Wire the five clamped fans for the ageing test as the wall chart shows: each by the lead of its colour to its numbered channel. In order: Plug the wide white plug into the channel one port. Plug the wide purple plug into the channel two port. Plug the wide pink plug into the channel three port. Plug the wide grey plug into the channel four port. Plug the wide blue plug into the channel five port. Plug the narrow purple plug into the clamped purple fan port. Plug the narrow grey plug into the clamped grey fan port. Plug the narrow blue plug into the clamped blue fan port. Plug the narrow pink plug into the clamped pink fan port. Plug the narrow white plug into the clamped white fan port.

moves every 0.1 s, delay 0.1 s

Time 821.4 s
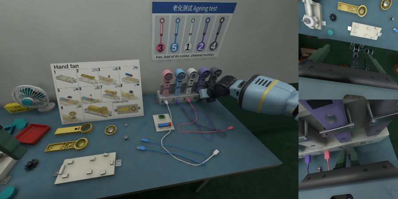C537 R578604387492580560599498515015e616545285 L420554277500600499600500510110e361524232

R500500500
hold
hold
hold
R500501501500500500515
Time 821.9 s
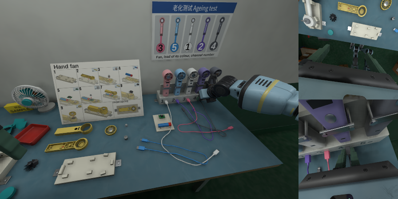C537 R578603386492580560599498515015e616545285 L420554277500600499600500510110e361524232

hold
R500500500
hold
hold
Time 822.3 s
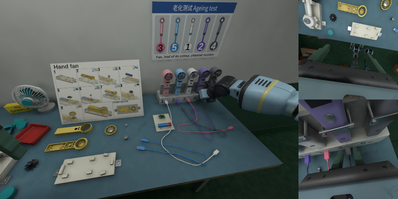C537 R578604387492580560599498515030e616545285 L420554277500600499600500510110e361524232

R500493495
R500485488501498500500
R496477478501495500500
R488474469500491500500
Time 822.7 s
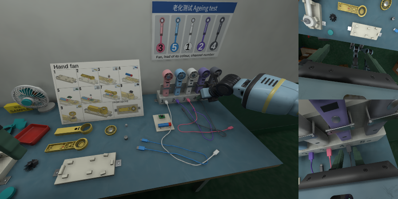C537 R578599383491579561599498517030e618544283 L420554277500600499600500510110e361524232

R476478464499487500500
R464488463499484500500e511494489
R457495464499483500500e507495492
R455498464500483500500e503498497
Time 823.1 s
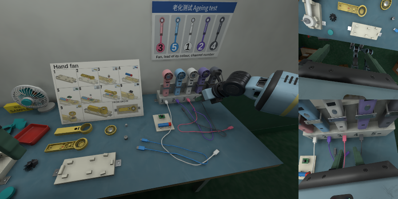C537 R566591368479579557593498536030e625540276 L420554277500600499600500510110e361524232

R454499465500483500500e500499500
R455502464499482500500e497500503
R454497465500482501500e497497503
R455502464499482500500e493500507
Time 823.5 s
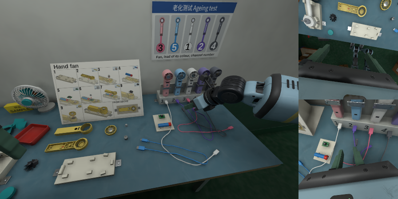C537 R547591353465579550581498559030e625540276 L420554277500600499600500510110e361524232

R455500464499482500500e490500510
R455499464499482500500e489498511
R456500464500483500500e487499512
R456498465500483501500e486499513
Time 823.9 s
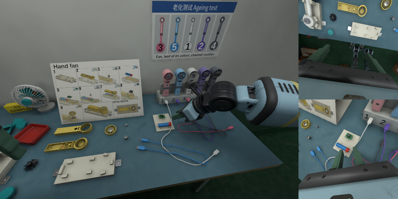C537 R527591337454580539563499578030e622539280 L420554277500600499600500510110e361524232

R456500464499482501500e482500515
R456500464499482500500e479501517
R457500464500483500500e475500518
R459504465500483500500e476501517
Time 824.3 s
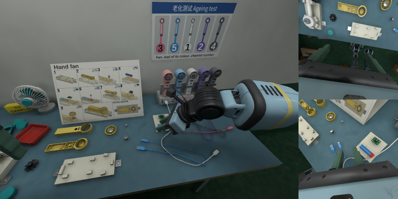C537 R508591322445580525541500591030e614539286 L420554277500600499600500510110e361523232

R467509472500484500500e478504514
R476519479499486500500e481511511
R486522488499490501500e490513506
R495519495500493501500e497510502
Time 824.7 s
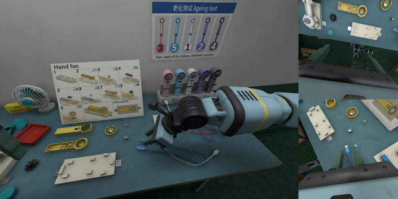C537 R496597311441580512520500598030e605541293 L420554277500600499600500510110e361524232

R499512499
hold
R500500500
hold
hold
